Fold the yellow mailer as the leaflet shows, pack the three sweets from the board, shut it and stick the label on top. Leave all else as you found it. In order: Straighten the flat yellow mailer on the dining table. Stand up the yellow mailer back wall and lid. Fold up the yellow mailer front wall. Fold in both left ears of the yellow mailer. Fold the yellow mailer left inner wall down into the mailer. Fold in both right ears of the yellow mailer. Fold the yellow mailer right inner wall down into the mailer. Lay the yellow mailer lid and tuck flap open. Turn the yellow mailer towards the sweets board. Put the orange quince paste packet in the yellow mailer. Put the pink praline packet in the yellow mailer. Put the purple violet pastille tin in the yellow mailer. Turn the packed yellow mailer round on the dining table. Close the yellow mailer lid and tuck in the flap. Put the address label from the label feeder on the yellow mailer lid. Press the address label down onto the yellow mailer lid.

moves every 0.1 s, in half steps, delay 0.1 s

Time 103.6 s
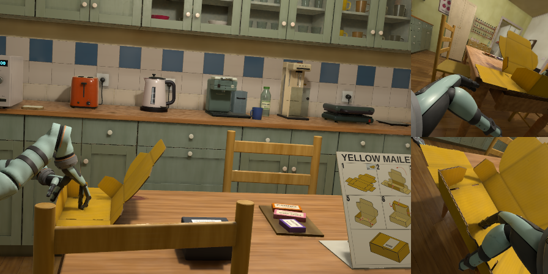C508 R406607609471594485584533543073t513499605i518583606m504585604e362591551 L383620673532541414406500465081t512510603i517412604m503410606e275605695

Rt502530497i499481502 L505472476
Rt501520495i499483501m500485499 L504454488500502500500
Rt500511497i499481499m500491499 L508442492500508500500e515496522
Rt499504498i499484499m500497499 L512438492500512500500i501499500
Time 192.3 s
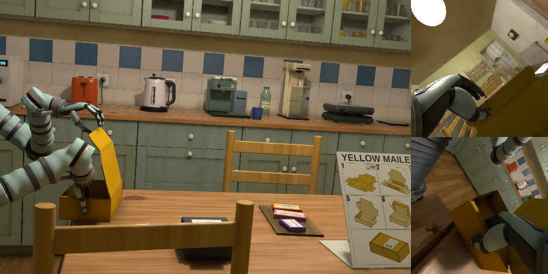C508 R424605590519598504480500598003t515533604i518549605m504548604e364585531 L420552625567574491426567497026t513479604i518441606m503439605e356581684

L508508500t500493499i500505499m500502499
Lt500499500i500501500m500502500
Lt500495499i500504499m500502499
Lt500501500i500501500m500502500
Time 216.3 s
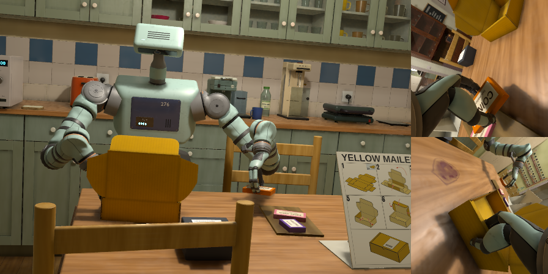C508 R434605612504598481598500520003t514533604i518549606m502547604e375585671 L548592641523596487542502591052t513492605i517427606m503427605e567588726

L401480475498536500500e478496437
L401480475498534498500e472498435
L401482473498534498500e466498433
L401484471496536500500e462496435
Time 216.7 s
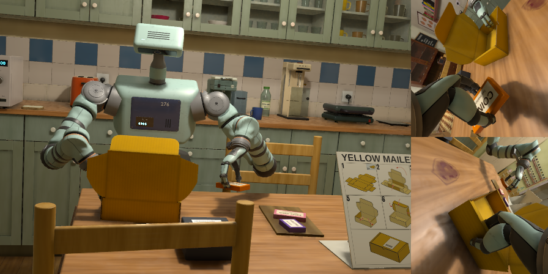C508 R434605612504598481598500520003t514533604i518549606m502548604e375585671 L527589634520596481565502576052t513492605i518427606m503427605e562587713

Rt497526487i498479489m502493496 L401486471496536500500e456496437
L403486473498536500500e450496437
L405488473498536498500e446494440
L409492471496536498500e444492444
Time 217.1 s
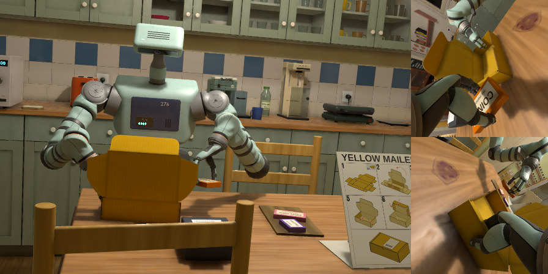C508 R434605612504598481598500520003t514532604i518548605m504547604e375585671 L505586627515595474583502556052t513492605i518427606m503427605e553585698

L411494472496536500500e443492448
L413498474498536500500e441490452
L417502474498536498500e441490458
Rt500527486i498482491m500491496 L425506476496534498500e443490464
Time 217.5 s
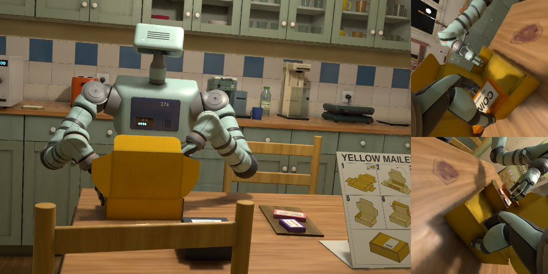C508 R433605612504598481598500520004t512532604i518547605m504549604e375585671 L484586621509595469595501531052t513492605i518427606m503427605e541583687

L437510480498530500500e449492473
L448516483500524500500
L466532489502516500500
L482544494506508500500
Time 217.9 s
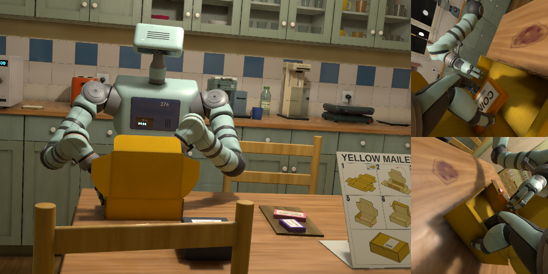C508 R433605612504598481598500520004t512532604i519548605m504548604e375585671 L470589615503594467600499508052t513492605i518427606m503427605e530581680

Rt501527486 L494552496508504500500
L500554498508502502500
L502548500508500502500t499486498
L502538500506500500500
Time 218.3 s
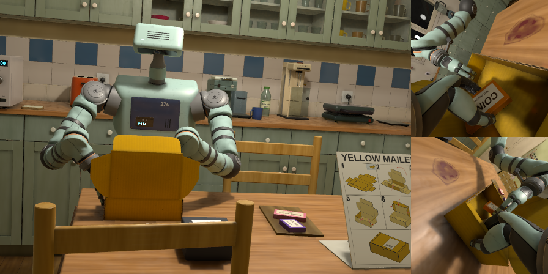C508 R433605612504598481598500520004t513532604i519548605m504548604e375585671 L467601614501596473600500503052t513492605i517427606m503427605e526584682

L500528500506500500500
L500520500
Rt501528486 L502512502
L502504502500500500500t499490499i500507500m500503500
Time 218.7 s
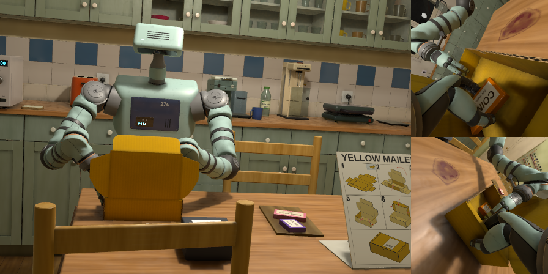C508 R433605612504598481598500520004t513532604i519548605m504548604e375585671 L467609614501597477600500504052t513491604i517427606m503427605e525585683

Lt500497500i500502500m500501500
Lt500501500i500499500m500499500
Lt500501500i500499500m500499500
Lt500501500i500498500m500498500
Rt502528485 Lt500502500i500498500m500498500
Lt500502500i500498500m500497500
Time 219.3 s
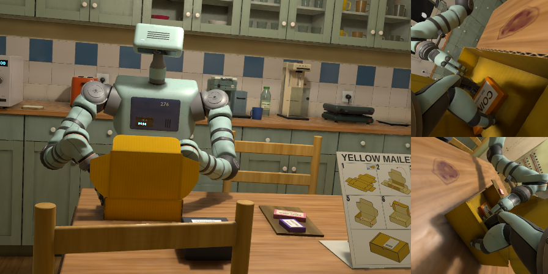C508 R433605612504598481598500520004t514532604i519548605m504548604e375585671 L467610614501597477600500504058t513494604i517424606m503424605e525585683

Lt500506500i500496500m500497500
Lt500505500i500497500m500498500
Li500499500
L500488504i500501500
L500450510492500500500
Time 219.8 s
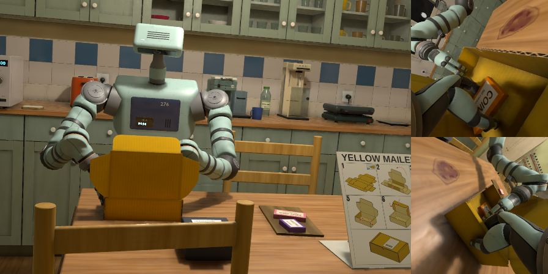C508 R433605612504598481598500520003t514532604i519548605m504548604e375585671 L467609614501597477600500504065t513499604i517421606m503422605e525585683

L502414516486500500500e512488492
L506414516486498500500
L512430514488496500500
L526454513494490500500
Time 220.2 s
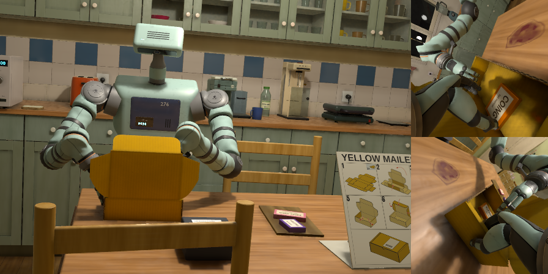C508 R433605612504598481598500520003t514532604i519548605m504548604e375585671 L468593616502595468600500505065t513500604i517422606m503422605e528583682

L546474511498484500500
L572490512500474502500
Rt503528485 L592498513502466502500e551516537
L600500513504464502500e549514541
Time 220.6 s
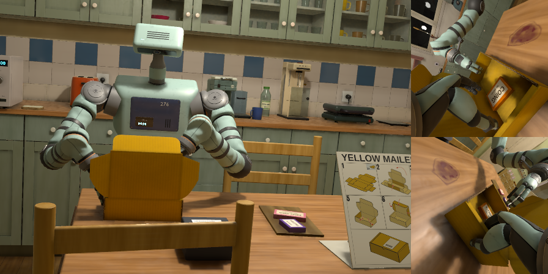C508 R433605612504598481598500520003t514532604i519548605m504548604e375585671 L481589618506594467598501521065t513500604i517422606m503422605e536583685

L600502511504464502500t500501500i500499500e551510541
L600502511502464502500e549508541
L600502513502464502500m500499500e545506543
L600502513504464502500e541502541
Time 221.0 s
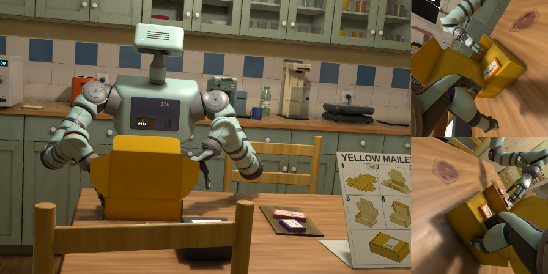C508 R433605612504598481598500520003t515532604i519548605m504548604e375585671 L503590621513595472588502547066t513500604i517421606m503422605e548586695

L600502511504464502500e539500539
L598502511502464500500e535498539
L598502513502464500500e531498537
L600500513502464502500e527496535
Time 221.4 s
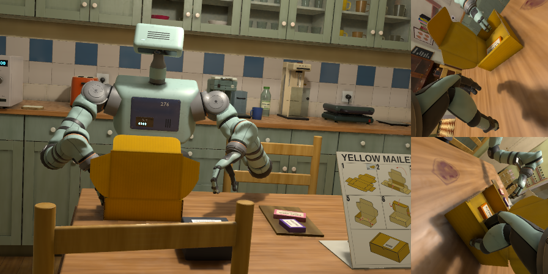C508 R433605612504598481598500520003t515532604i519548605m504548604e375585671 L526591623518596478571503570067t513501604i517421606m503421605e557586704

L600502511504462502500t500501500i500499500m500499500e525496531
L600502511504462500500e521494527
L598502513502464500500e519494525
L598500513502464500500e517492522
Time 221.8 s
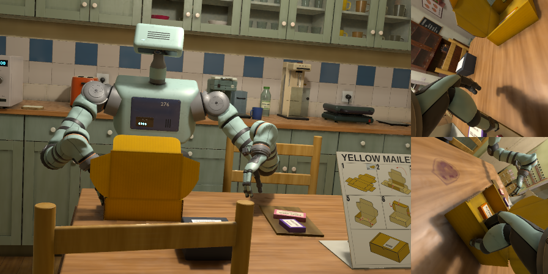C508 R434605612504598481598500520003t515532604i519548605m504548604e375585671 L549592626521597486549502587069t513501604i518420606m503420605e563585712

L598500511502464502500e516490516
L598500511502464502500e514490512
L590502510502466500500e512492506
L554498507502480498500e506494500
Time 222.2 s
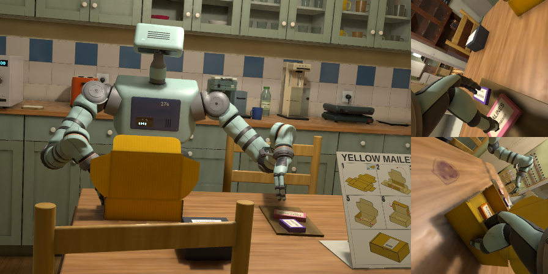C508 R434605612504598481598500520003t515532604i519548605m504548604e375585671 L571593628522597494523501597069t513502604i518420606m503420605e568583718

L518496502
L500496500500498500500
hold
L498496502
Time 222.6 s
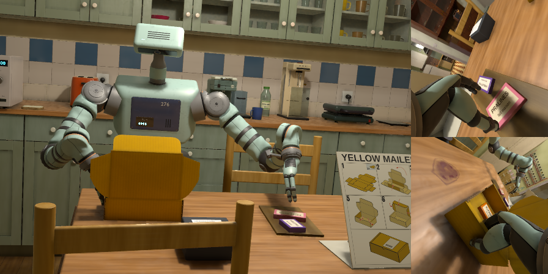C508 R434605612504598481598500520003t515532604i519548605m504548604e375585671 L576593629522598496517500599069t513502604i518420606m503420605e569582718

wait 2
Rt504528485
hold
L496494502
hold
L498496502
hold
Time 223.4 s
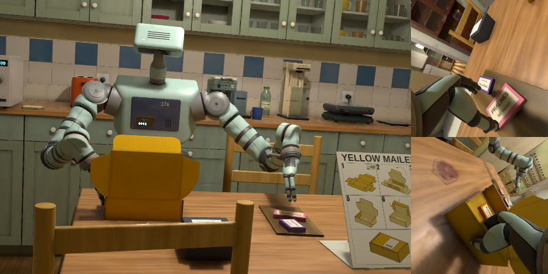C508 R434605612504598481598500520003t515532604i519548605m504548604e375585671 L576593629522597496517500599069t513502604i518420606m503420605e569582718

hold
L496522502
L496544500
L496544500
L496536502
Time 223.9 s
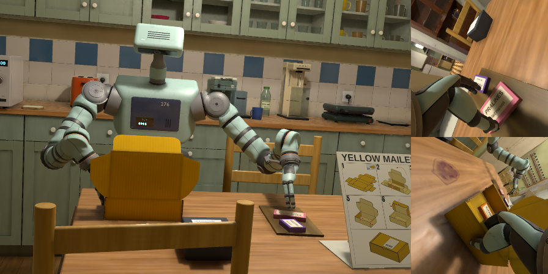C508 R434605612504598481598500520003t515532604i519548605m504548604e375585671 L575600628522597496517500599069t513502604i518420606m503420605e567585719

L498528502
L498520502
L498516502
L498512502
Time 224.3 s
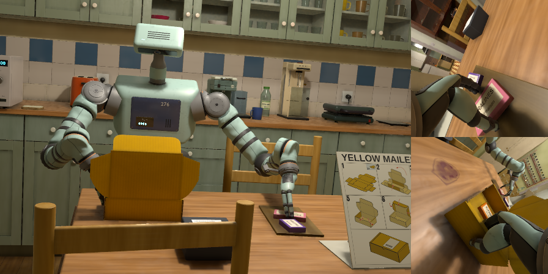C508 R434605612504598481598500520003t515532604i519548605m504548604e375585671 L575606628522597496517500599069t513502604i518420606m503420605e565587721

L498506502
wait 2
Lt500497500i500501500m500502500
Lm500501500
Lt500492501i500504500m500503500
Lt500499500i500499500m500501500
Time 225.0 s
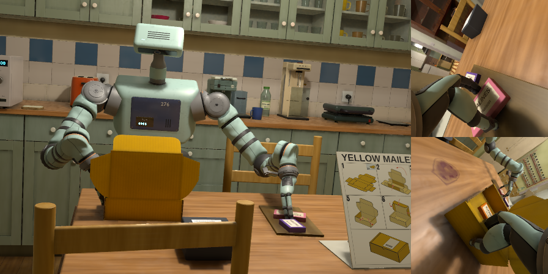C508 R434605612504598481598500520003t515532604i519548605m504548604e375585671 L575608628522597496517500599066t513500604i517421606m503421605e564588721

Lt500495500i500502500m500502500
Lt500491500i500505500m500504500
Lt500487500i500509501m500505500
Lt500487499i500509500m500506500
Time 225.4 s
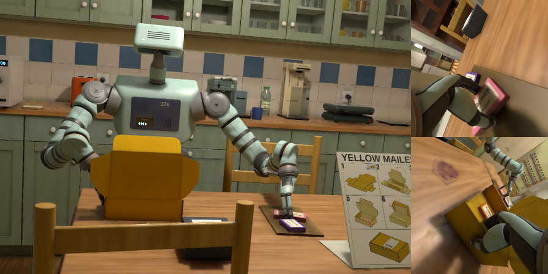C508 R434605612504598481598500520003t515532604i519548605m504548604e375585671 L575608628522597496517500599058t513494605i517424606m503424605e564588721

Lt500502500i500498500m501500500
Lt500497500i500501500m500502500
Lt501491499i500505500m500503500
Lt501487499i500508500m500504500
hold
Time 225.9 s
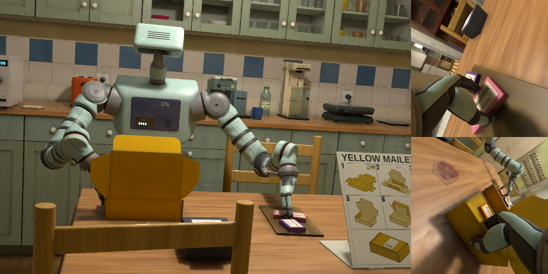C508 R434605612504598481598500520003t515532604i519548605m504548604e375585671 L575608628522597496517500599052t513490605i518426606m503426605e564588721

Lt500487498i500509499m500506499
hold
hold
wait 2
L500494502
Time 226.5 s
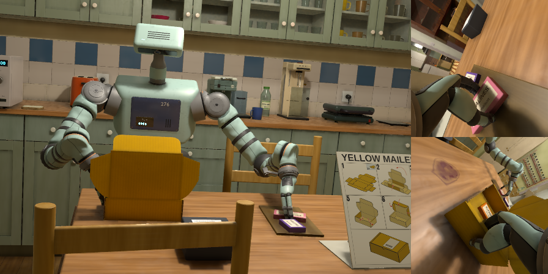C508 R434605612504598481598500520003t515532604i519548605m504548604e375585671 L575608628522597496517500599051t513490604i518427605m503427605e564588721

L500488502
L498482502
L498472502
L498460502
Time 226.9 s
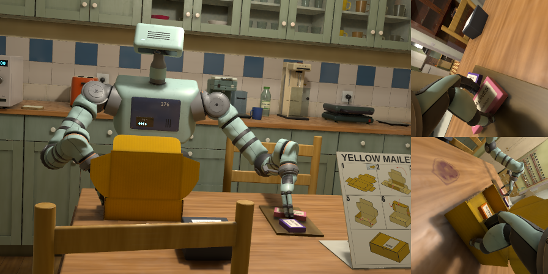C508 R434605612504598481598500520003t515532604i519548605m504548604e375585671 L575606629522597496517500599051t513490604i518427605m503427605e565588721

L498450502e506486482
L500448502
L498464502
L498484502
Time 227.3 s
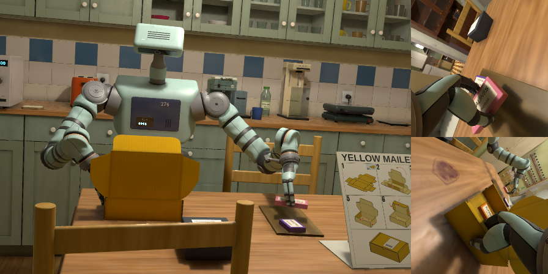C508 R434605612504598481598500520003t515532604i519548605m504548604e375585671 L575596628522597496517500599051t513490604i518427605m503427605e567584719

hold
hold
L456486503498512498500
L412476506498522498500
